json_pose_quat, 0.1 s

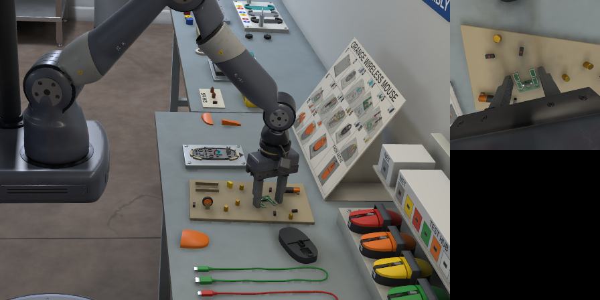R 539 -108 821, -1 0 -100, -94 -34 1, 48. Base. Camera 176 -1511 1697, 16 87 -46, 99 -14 8
{"arm": {"position": [0.539, -0.108, 0.821], "rotation": [0.003, 0.818, -0.575, -0.001], "gripper": 0.048}, "base": [0.000, 0.000, 0.000]}

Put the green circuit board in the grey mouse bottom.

{"arm": {"gripper": 0.033}}
